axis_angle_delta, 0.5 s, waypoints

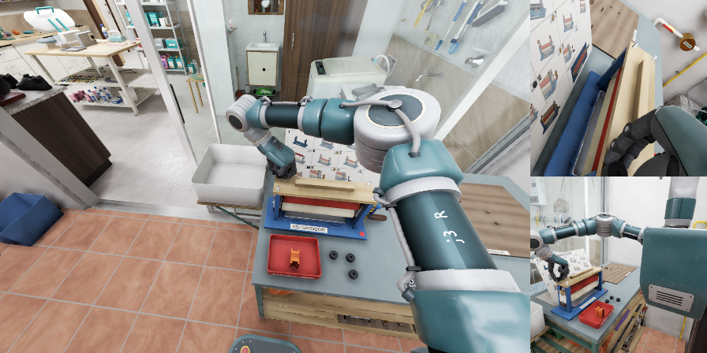R 562 25 200, 1 1 -100, -16 -99 -2, 17, tips 15 29 124, 24 60 125, 6 64 125, -10 43 56, -22 42 51. Base. Camera 136 12 623, 69 10 -72, 14 -99 0

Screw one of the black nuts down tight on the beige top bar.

position: -0.3 -0.1 -0.2; rotation: 0.00 0.03 -1.00 29.5; gripper: 0.2; thumb: -0.1 1.2 -0.3; index: -0.1 -0.4 -0.1; middle: 0.0 -0.6 -0.2; ring: 0.0 0.0 -0.1; little: 0.1 -0.1 0.0
base: 0.0 0.0 0.0
